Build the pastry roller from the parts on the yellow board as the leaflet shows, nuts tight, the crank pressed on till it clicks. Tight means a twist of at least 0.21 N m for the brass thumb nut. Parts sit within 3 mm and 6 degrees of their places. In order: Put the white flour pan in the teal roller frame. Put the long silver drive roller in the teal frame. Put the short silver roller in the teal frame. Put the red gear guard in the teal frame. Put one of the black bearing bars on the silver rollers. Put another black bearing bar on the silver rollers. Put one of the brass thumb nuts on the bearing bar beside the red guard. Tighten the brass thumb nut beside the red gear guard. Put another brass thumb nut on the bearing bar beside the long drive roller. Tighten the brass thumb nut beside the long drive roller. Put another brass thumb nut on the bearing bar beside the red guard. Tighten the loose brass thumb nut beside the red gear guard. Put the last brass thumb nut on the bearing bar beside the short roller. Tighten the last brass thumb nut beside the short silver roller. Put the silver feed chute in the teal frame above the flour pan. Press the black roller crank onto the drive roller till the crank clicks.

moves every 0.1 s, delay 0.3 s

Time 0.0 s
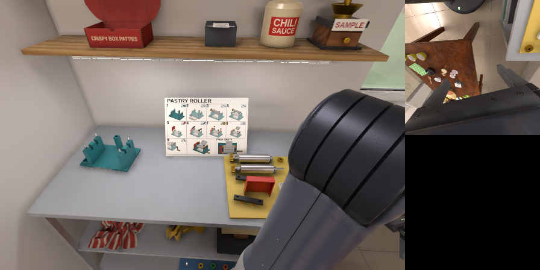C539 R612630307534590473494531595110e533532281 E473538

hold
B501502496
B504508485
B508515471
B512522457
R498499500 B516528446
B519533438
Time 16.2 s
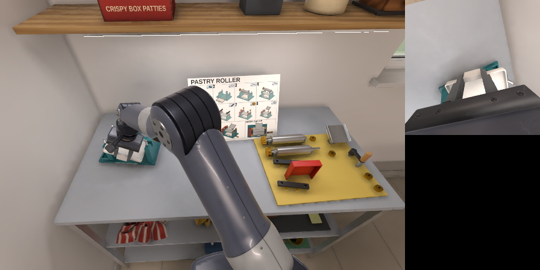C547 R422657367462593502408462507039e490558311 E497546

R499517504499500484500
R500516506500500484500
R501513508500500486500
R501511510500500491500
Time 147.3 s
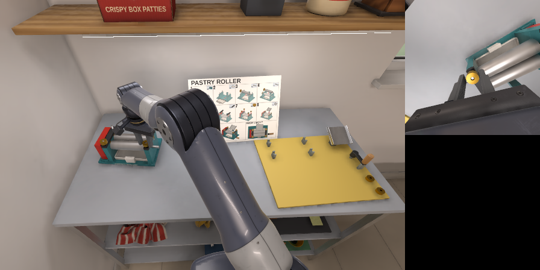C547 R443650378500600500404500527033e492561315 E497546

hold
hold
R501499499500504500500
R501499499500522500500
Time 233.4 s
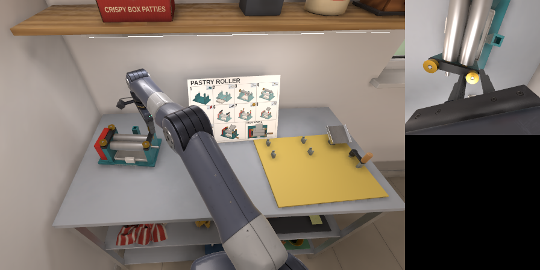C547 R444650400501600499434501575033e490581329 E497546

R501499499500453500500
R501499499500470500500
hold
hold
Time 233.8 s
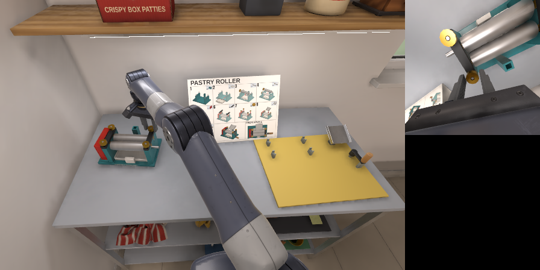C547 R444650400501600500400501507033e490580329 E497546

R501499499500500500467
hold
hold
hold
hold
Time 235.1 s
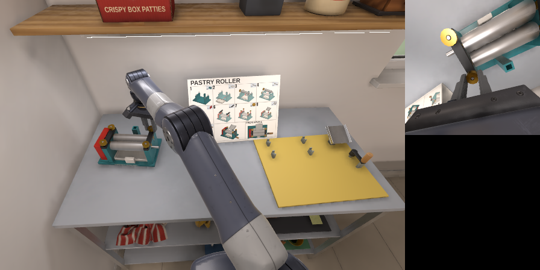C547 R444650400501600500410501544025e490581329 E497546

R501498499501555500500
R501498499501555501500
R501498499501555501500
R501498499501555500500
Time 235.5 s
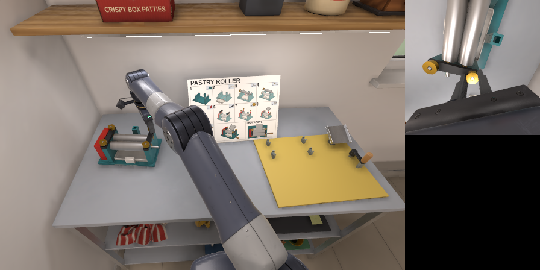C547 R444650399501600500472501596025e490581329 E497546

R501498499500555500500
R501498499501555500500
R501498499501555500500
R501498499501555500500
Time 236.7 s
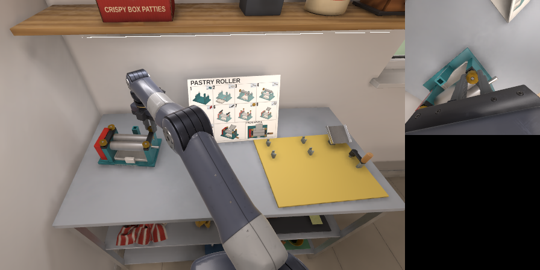C547 R444650399501600500579499439025e490581329 E497546

R501498499501554500500
R501498499501555500500
R501498499501555500500
R501497499501551500500
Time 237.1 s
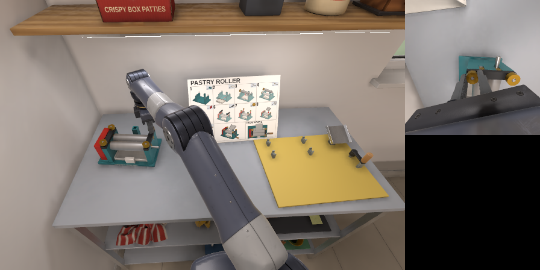C547 R444650399501600500508499400025e490581329 E497546

R501497499501531500500
R501497499501511500500
R501497499501502500500
hold
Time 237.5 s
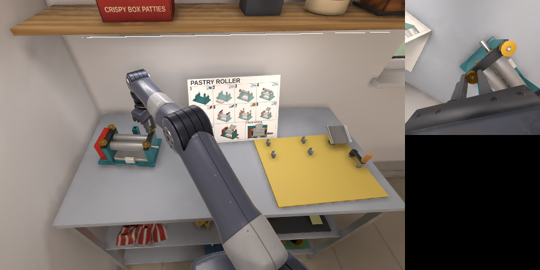C547 R444650399500600500443500418025e490580329 E497546

hold
R501497499501500500510
R501497499501500500508
hold
R501500499
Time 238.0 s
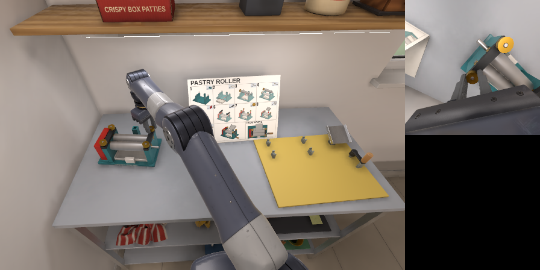C547 R444650399501600500442500419025e490580329 E497546

R501501499500496500500
R501500499500478500500
R501499499500459500500
R501499499500450500500
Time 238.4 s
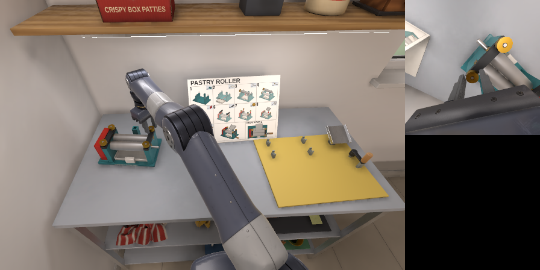C547 R444650400501600500442501418033e490580329 E497546

R501499499500449500500
R501499499500449500500
R501499499500449500500
R501499499500448499500
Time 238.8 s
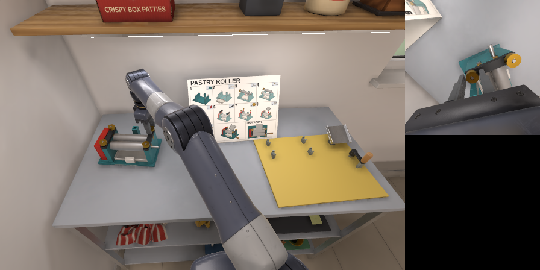C547 R444650399500600500500500400033e490580329 E497546

R502499499500448499500
R501499499500448500500
R501498499500449500500
R501498499500449500500
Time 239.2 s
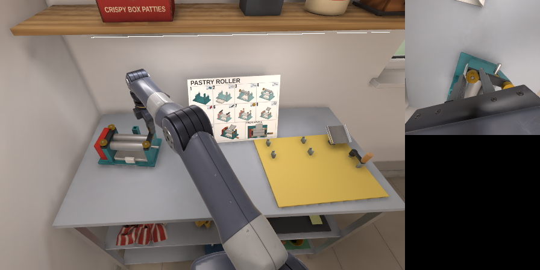C547 R444650399501600500571499429033e490581329 E497546

R501499499500448500500
R502499499500449500500
R501499499500448500500
R501499499500448500500
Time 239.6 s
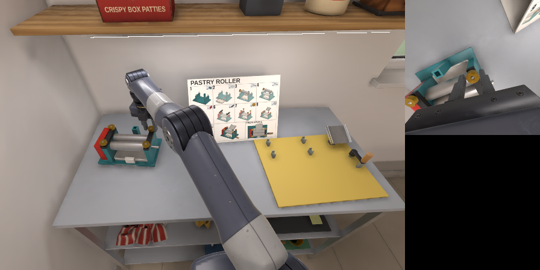C547 R444650400501600500600499499033e490580329 E497546

R501499499500449500500
R501499499500448499500
R501499499500449499500
R501499499500448500500
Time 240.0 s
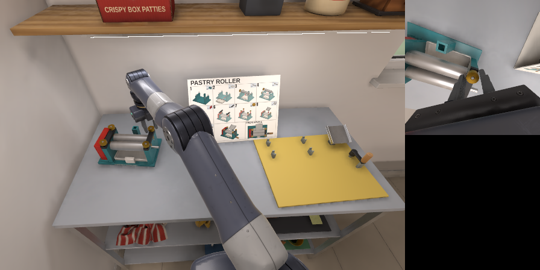C547 R444650400500600500571500571033e490580329 E497546

R501498499500448500500
R501499499500449500500
R501499499500448500500
R501499499500449500500
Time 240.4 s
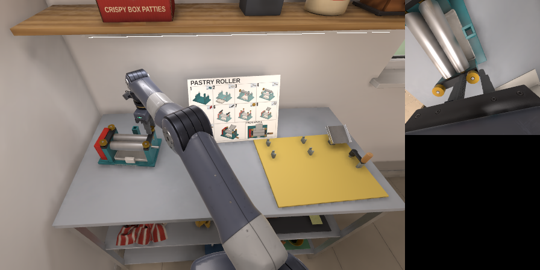C547 R444650400501600500500500600033e490580329 E497546

R501499499500449500500
R501499499500448500500
R501499499500448500500
R501498499500449500500
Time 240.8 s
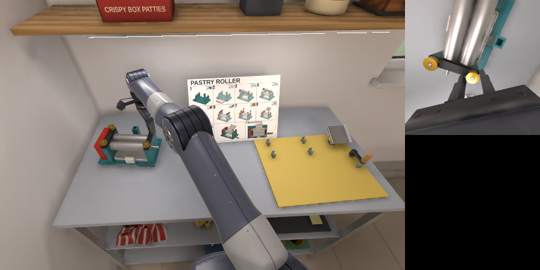C547 R444650400501600500430501571033e490581329 E497546

R501499499500452500500
R501499499500470500500
hold
hold
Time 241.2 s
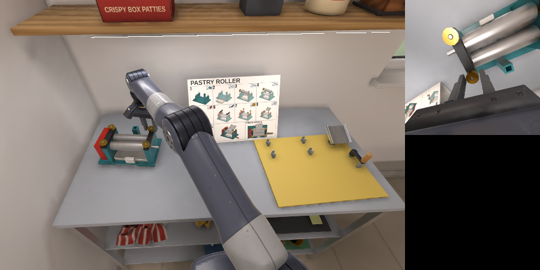C547 R444650399501600500400501501033e490581329 E497546

R501499499501500500467
hold
hold
hold
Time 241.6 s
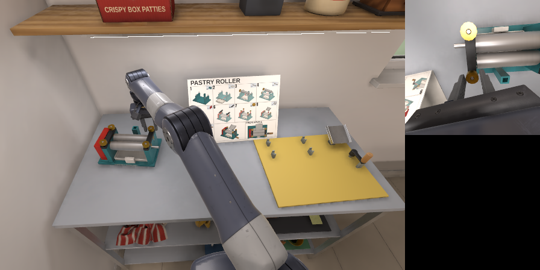C547 R444650399501600500401501484033e490581329 E497546

R501499499500504501500
R501499499500523501500
R501499499500543501500
R501499499500553501500
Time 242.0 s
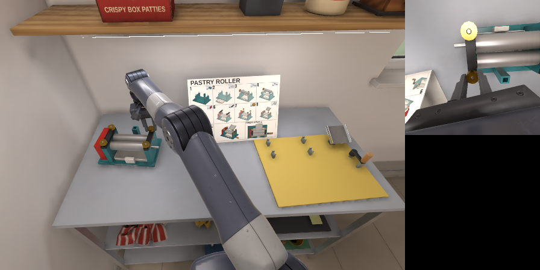C547 R444650400501600500401501484025e490580329 E497546

R501499499500554501500
R501498499500555501500
R501498499500555501500
R501498499501554501500
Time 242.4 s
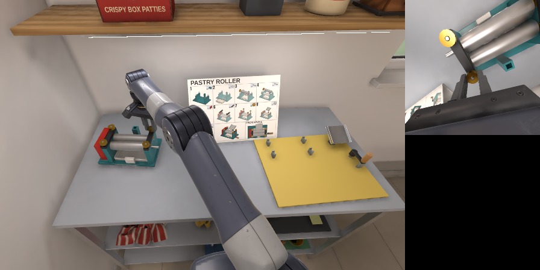C547 R444650399501600500412501547025e490581329 E497546

R501498499501554501500
R501498499501554501500
R501498499501554501500
R501498499501554500500
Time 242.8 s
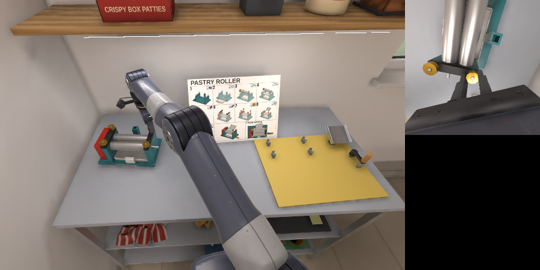C547 R444650399501600500475501597025e490581329 E497546

R501498499501555500500
R501498499501555500500
R501498499501555500500
R501498499501554500500
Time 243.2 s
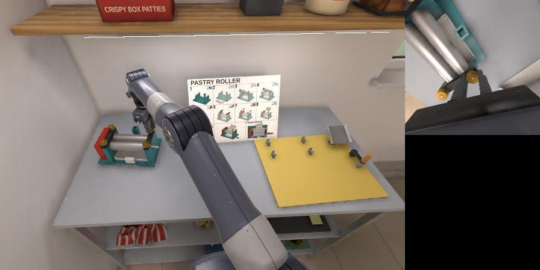C547 R444650399501600500554500584025e490581329 E497546

R501498499501555500500
R501498499501555500500
R501498499501554500500
R501498499501554500500
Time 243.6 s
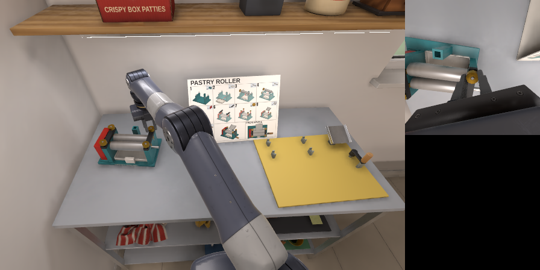C547 R444650399501600499596500528025e490581329 E497546

R501498499501555500500
R501498499501555500500
R501498499501551500500
R501498499500533500500
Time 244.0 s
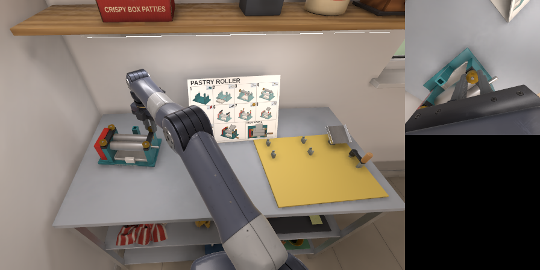C547 R444650400501600500579499439025e490581329 E497546

hold
hold
hold
hold
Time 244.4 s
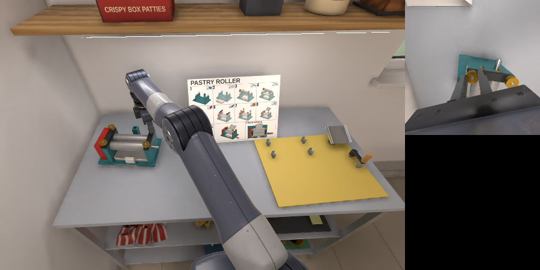C547 R444650399501600500534499406026e490581329 E497546

hold
R502497499
hold
hold
R502497499500502500510
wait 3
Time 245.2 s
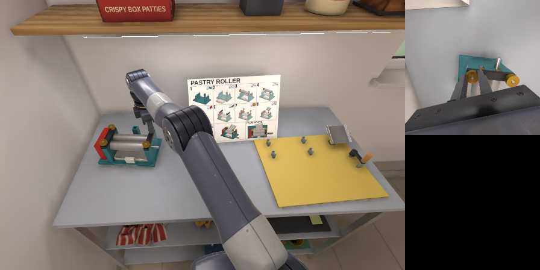C547 R444650399501600500533499406027e490581329 E497546

R500495499
R501486499
R504480498501499500500
R511481498501497499500
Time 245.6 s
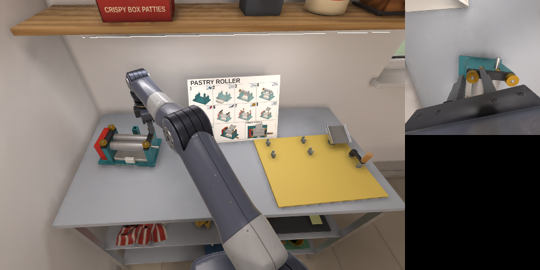C547 R445649400501600500532499405036e490581329 E497546

R523484499501495498500
R538488499501493498500
R550491498501491498540
R555493497501491497540
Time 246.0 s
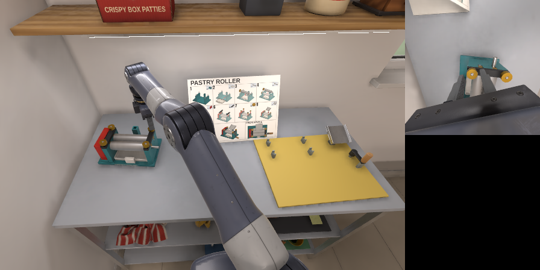C547 R448642399502600501535500406036e493575327 E497546

R556495498501491496540
R556496498502491497540
R556497498502491497540
R557498498502490497540
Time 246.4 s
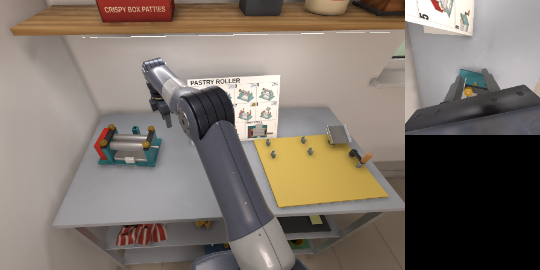C547 R469639399506600503546500411055e504560323 E497546

R556499499502490497533
R557499498502490497500
R557499498502491496500
R556499499503491497500
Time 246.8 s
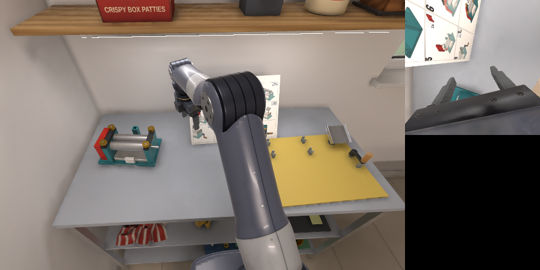C547 R493638398509599507559500419091e516551318 E497546

R556500499503490497500
R556501498503490497500
R556501499503490497500
R555500499503490497500
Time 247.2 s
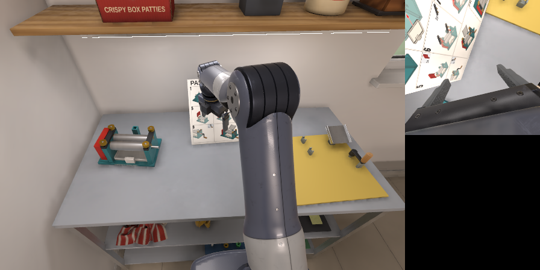C547 R517638398512599512570500429110e526546314 E497546

R555501499503490497500
R555501499503490498500
R555502499503490498500
R555502499503490497500
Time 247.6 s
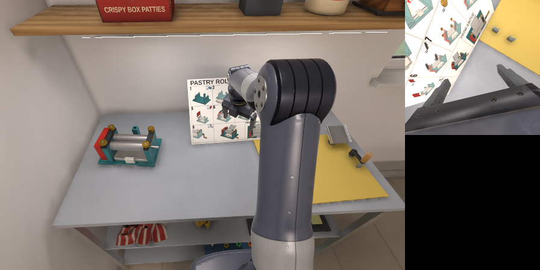C547 R542639398513597518581500441110e536543311 E497546

R554503499503490498500
R554503499504490498500
R555502500504490498500
R554502499504490498500
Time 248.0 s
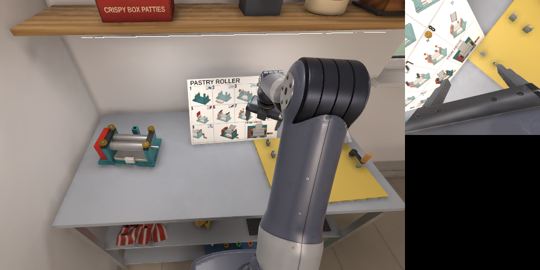C547 R566640398513596524589500454110e546544310 E497546

R555503499503490498500
R555504500503490499500
R554504500504490499500
R554504500504491499500
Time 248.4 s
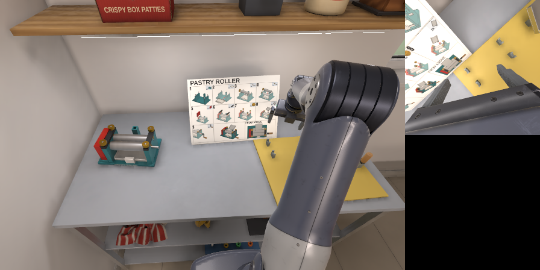C547 R589642397510594531595500469110e557546311 E497546

R553504500504491499500
R553505500504491499500
R553505500504491499500
R552507500504491499500
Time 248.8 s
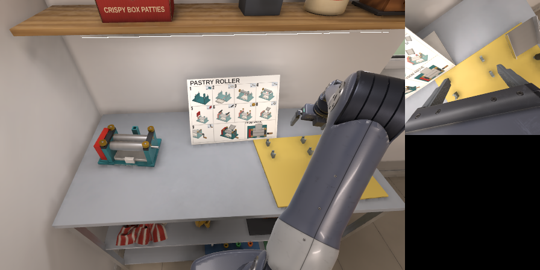C547 R613644398506593537599501483110e570553312 E497546

R551508501503491499500
R549509501503491499500
R541510502503492500500
R528510503503494500500
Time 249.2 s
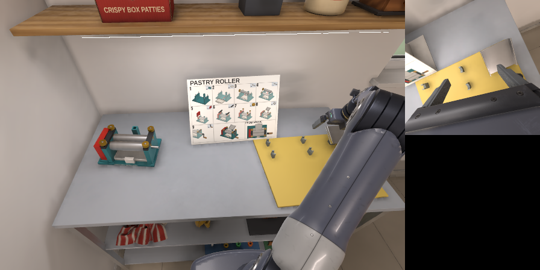C547 R637647398500590543600501498110e585566314 E497546

R515508502502496500500
hold
R500499500501500499500
hold
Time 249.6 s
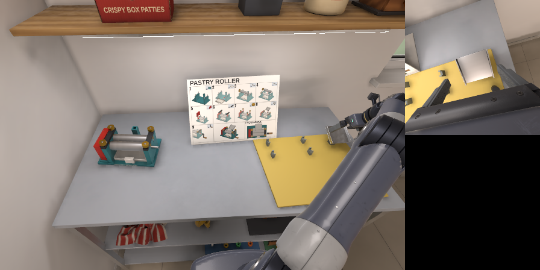C547 R652652399495589546600501509110e595581316 E497546

R499499499
R499503500
R498509503
R497516506
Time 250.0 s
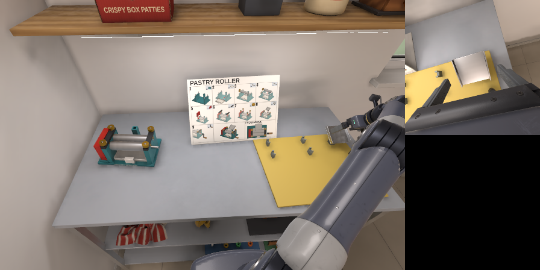C547 R653652399495588547600500510110e595581316 E497546

R497520509
R497520510
R498515508
R499509505
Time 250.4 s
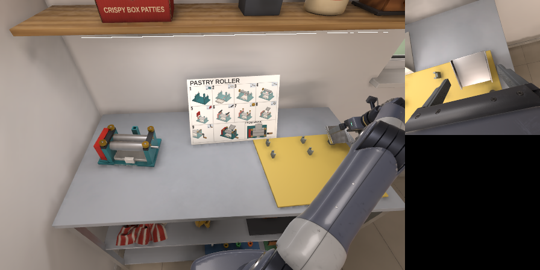C547 R652658401495588547600500510110e596585318 E497546

hold
hold
R499499499500501500460
R499499499500501500460
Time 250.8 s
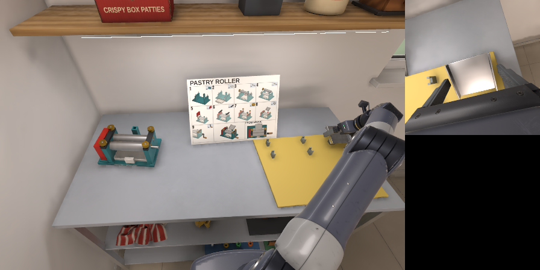C547 R652664405495588547600500510110e596590320 E497546

R499499499500500500460
R500499499500500500460
R500500499500500500460
R500500499500500500490
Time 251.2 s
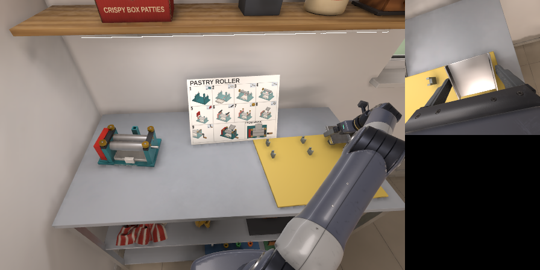C547 R652664405496588547600500509097e596590320 E497546

R500500499500500500490
R499500499500500500490
hold
hold
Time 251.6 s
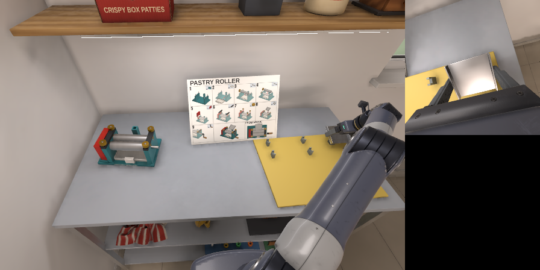C547 R652664405495588547600501509089e596590320 E497546

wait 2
R500490499
R499480499
R498469500
R495465500
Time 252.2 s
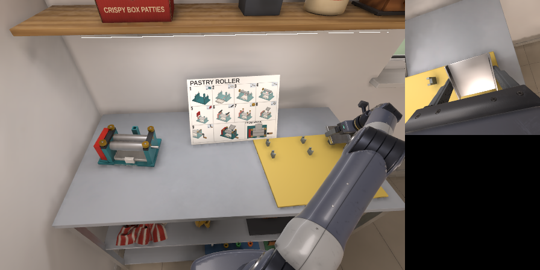C547 R652664405495588547600501509089e596590320 E497546

R481468499
R466473499500501500500
R454478500
R448483500
